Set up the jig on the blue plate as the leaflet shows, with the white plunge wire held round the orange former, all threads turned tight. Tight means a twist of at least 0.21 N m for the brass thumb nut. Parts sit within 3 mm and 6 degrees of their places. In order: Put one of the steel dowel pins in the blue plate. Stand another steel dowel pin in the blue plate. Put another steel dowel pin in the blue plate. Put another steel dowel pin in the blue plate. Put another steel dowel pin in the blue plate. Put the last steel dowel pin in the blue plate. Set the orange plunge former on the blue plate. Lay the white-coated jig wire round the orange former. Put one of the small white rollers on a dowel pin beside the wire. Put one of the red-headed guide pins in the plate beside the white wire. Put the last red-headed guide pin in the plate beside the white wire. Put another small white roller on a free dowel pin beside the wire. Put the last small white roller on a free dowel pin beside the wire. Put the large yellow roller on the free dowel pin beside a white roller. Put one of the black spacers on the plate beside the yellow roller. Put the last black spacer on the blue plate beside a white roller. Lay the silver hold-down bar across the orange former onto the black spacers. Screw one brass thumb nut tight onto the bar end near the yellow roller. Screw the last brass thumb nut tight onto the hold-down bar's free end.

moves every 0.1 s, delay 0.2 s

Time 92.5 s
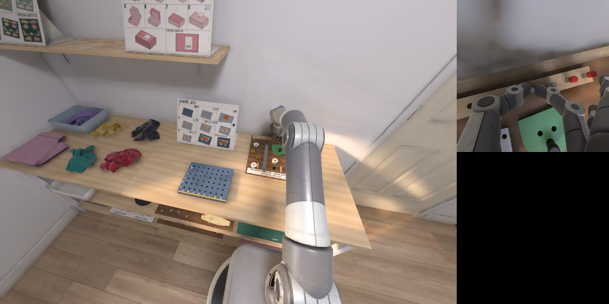C546 R590674454530588537586492450005t500484675i530613666m500512677r470613666e557576338

R489469491500495500500i500492505r500492505
R478474483499489500500i500492505r500492505
R468483477500484500500i500492504r500492504
R462492472500481500500
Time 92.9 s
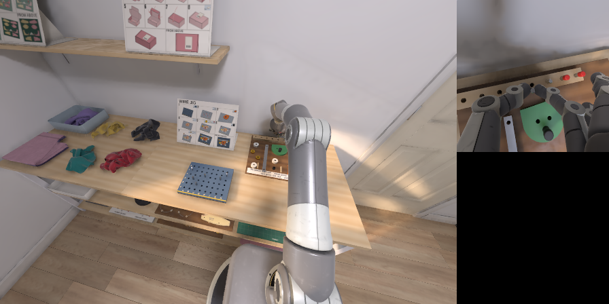C546 R583661450525588541592492461005t500484675i530602673m500512677r470602673e557566332

R459498469499479500500i500496502r500496502
R458500468499478500500i500496501r500496502
R457501468500478501500e512478476
R457501469499478501500
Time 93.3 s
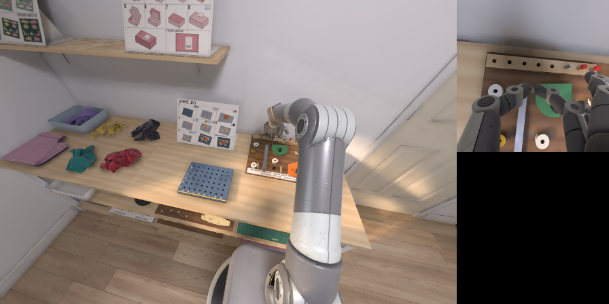C546 R567660438514588546599491488005t500484675i530596676m500512677r470597676e557551320

R458501469499478501500
R457501469499478501500
R458501469499478501500
R458501470499478501500
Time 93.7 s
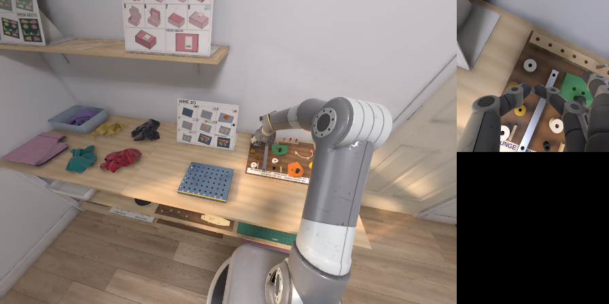C546 R547661424497588548597491521005t500484675i530594676m500512677r470595677e561543310

R457501470499478501500
R457501470500477501500
R457501470500477501500
R458501471499478501500e518503497
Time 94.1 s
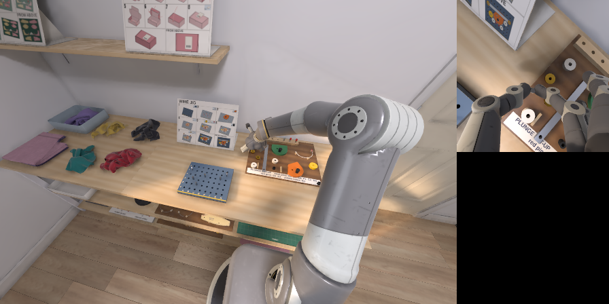C546 R528661410482588544584491553005t500484675i530594676m500512677r470595677e566541305

R457501471499478501500e517506501
R457501471499478501500e515507503
R457501470499478501500e513508506
R457501470499478501500e511509508
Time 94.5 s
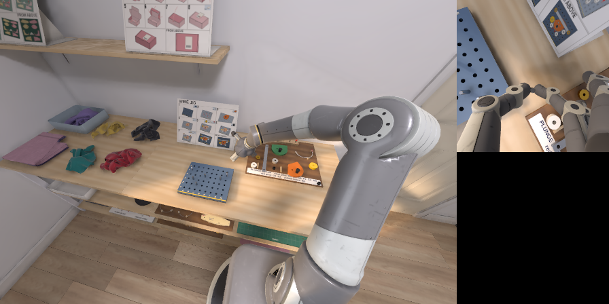C546 R508661396468588535562491578005t500484675i530594676m500512677r470595677e571542304

R457501471499478501500e508511511
R457502471499478500500e506513513
R459504472500479500500e503514516
R463507475500481501500e500514518
